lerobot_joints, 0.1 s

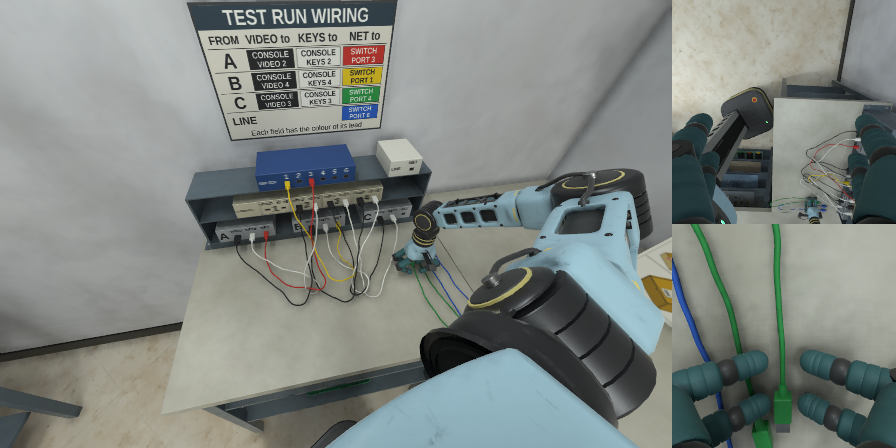R joints 22 90 -62 93 89 -52 -55, 318 -517 -4, -4 3 -100, 54 84 0, 20, tips 19 -18 109, 19 19 109, -19 18 109, -19 -18 109. L joints 148 17 -146 40 -33 115 -17, 500 276 574, 0 0 -100, 91 -43 0, 112, tips 19 66 131, 19 -66 131, -19 -66 131, -19 66 131. Torso joints 764. Base. Head -38 45. Camera 117 -52 647, 56 -44 -71, -62 -79 0
{"right_j1.pos": 21.8, "right_j2.pos": 90.2, "right_j3.pos": -62.0, "right_j4.pos": 93.4, "right_j5.pos": 89.4, "right_j6.pos": -52.0, "right_j7.pos": -54.5, "right_grip.pos": 18, "right_thumb_x.pos": 18.6, "right_thumb_y.pos": -18.1, "right_thumb_z.pos": 109.0, "right_index_x.pos": 18.6, "right_index_y.pos": 18.5, "right_index_z.pos": 109.0, "right_middle_x.pos": -18.6, "right_middle_y.pos": 17.9, "right_middle_z.pos": 108.7, "right_ring_x.pos": -18.6, "right_ring_y.pos": -17.9, "right_ring_z.pos": 108.8, "left_j1.pos": 147.7, "left_j2.pos": 16.7, "left_j3.pos": -145.8, "left_j4.pos": 39.9, "left_j5.pos": -33.4, "left_j6.pos": 115.0, "left_j7.pos": -17.1, "left_grip.pos": 100, "left_thumb_x.pos": 18.6, "left_thumb_y.pos": 66.1, "left_thumb_z.pos": 131.1, "left_index_x.pos": 18.6, "left_index_y.pos": -66.1, "left_index_z.pos": 131.0, "left_middle_x.pos": -18.6, "left_middle_y.pos": -66.1, "left_middle_z.pos": 131.0, "left_ring_x.pos": -18.6, "left_ring_y.pos": 66.1, "left_ring_z.pos": 131.0, "t1.pos": 763.9, "forward.pos": 0.0, "left.pos": 0.0, "turn_left.pos": 0.0, "pan.pos": -38.1, "tilt.pos": 45.0}

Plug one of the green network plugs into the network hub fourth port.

{"right_j1.pos": 20.2, "right_j2.pos": 92.4, "right_j3.pos": -63.5, "right_j4.pos": 97.4, "right_j5.pos": 83.1, "right_j6.pos": -44.2, "right_j7.pos": -48.1, "right_grip.pos": 18, "right_thumb_x.pos": 18.6, "right_thumb_y.pos": -18.2, "right_thumb_z.pos": 109.1, "right_index_x.pos": 18.6, "right_index_y.pos": 18.5, "right_index_z.pos": 108.5, "right_middle_x.pos": -18.6, "right_middle_y.pos": 18.2, "right_middle_z.pos": 108.8, "right_ring_x.pos": -18.6, "right_ring_y.pos": -18.2, "right_ring_z.pos": 108.9, "left_j1.pos": 147.8, "left_j2.pos": 16.8, "left_j3.pos": -145.8, "left_j4.pos": 40.1, "left_j5.pos": -33.4, "left_j6.pos": 115.0, "left_j7.pos": -17.1, "left_grip.pos": 100, "left_thumb_x.pos": 18.6, "left_thumb_y.pos": 66.1, "left_thumb_z.pos": 131.1, "left_index_x.pos": 18.6, "left_index_y.pos": -66.1, "left_index_z.pos": 131.0, "left_middle_x.pos": -18.6, "left_middle_y.pos": -66.1, "left_middle_z.pos": 131.0, "left_ring_x.pos": -18.6, "left_ring_y.pos": 66.1, "left_ring_z.pos": 131.0, "t1.pos": 763.9, "forward.pos": 0.0, "left.pos": 0.0, "turn_left.pos": 0.0, "pan.pos": -38.0, "tilt.pos": 44.9}
